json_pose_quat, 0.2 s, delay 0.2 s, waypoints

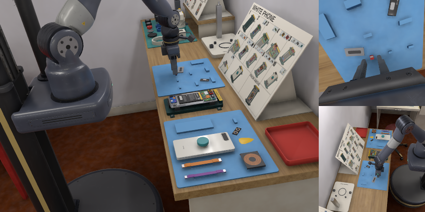R 432 244 34, 1 0 -100, 1 -100 0, 33. Base. Camera 316 -914 593, 2 85 -53, 99 -10 -12
{"arm": {"position": [0.432, 0.244, 0.034], "rotation": [0.002, -1.000, -0.005, -0.004], "gripper": 0.033}, "base": [0.000, 0.000, 0.000]}

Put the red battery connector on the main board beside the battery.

{"arm": {"position": [0.432, 0.244, 0.030], "rotation": [0.004, -1.000, -0.010, -0.004], "gripper": 0.017}}
